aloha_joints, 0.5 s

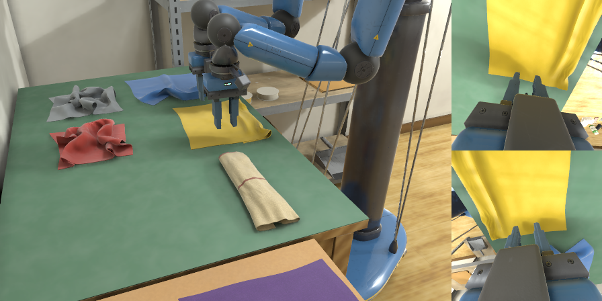R joints -20 2 110 0 -112 -65, 414 -94 849, -1 0 -100, 100 -8 -1, 31. L joints -20 5 107 0 -111 -75, 434 90 851, 0 0 -100, -100 9 0, 30. Torso joints 687. Base. Camera 767 962 1312, -31 -81 -50, -93 36 -2
[-0.343, 0.081, 1.865, -0.001, -1.945, -1.315, 0.32, -0.349, 0.030, 1.919, 0.003, -1.955, -1.140, 0.33, 0.687, 0.000, 0.000, 0.000]

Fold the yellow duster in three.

[-0.345, 0.054, 1.803, -0.001, -1.856, -1.304, 0.32, -0.354, 0.007, 1.853, -0.003, -1.860, -1.137, 0.33, 0.687, 0.000, 0.000, 0.000]
